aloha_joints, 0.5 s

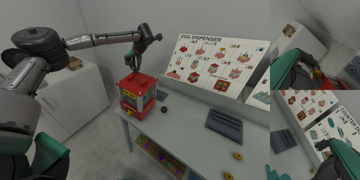R joints 129 94 -102 104 96 -74 -4, 460 -441 1086, -1 1 -100, 96 26 -1, 96, tips 15 -12 123, 24 106 124, 6 106 126, -10 41 66, -22 39 60. L joints 114 39 -105 84 68 -96 101, 604 265 1026, -2 0 -100, -51 -86 1, 20, tips 15 -28 124, 24 -62 126, 6 -64 126, -10 -41 66, -21 -39 59. Torso joints 247. Base. Head 25 34. Camera 134 36 1308, 68 35 -65, 42 -91 -5
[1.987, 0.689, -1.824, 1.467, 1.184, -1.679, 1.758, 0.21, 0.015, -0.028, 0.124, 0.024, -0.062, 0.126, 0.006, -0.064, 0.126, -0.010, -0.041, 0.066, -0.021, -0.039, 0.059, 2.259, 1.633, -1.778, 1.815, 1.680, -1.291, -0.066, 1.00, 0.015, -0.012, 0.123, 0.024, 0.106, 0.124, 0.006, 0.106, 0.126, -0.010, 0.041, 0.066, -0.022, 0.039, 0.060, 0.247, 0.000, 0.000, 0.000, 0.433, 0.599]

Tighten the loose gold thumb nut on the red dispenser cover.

[1.977, 0.975, -1.774, 1.632, 1.312, -1.133, 0.765, 0.03, 0.016, -0.041, 0.121, 0.023, -0.055, 0.123, 0.006, -0.056, 0.123, -0.010, -0.041, 0.060, -0.020, -0.040, 0.054, 2.259, 1.632, -1.778, 1.812, 1.682, -1.291, -0.068, 1.00, 0.015, -0.012, 0.123, 0.024, 0.106, 0.124, 0.006, 0.106, 0.126, -0.010, 0.041, 0.065, -0.021, 0.039, 0.060, 0.247, 0.000, 0.000, 0.000, 0.431, 0.599]
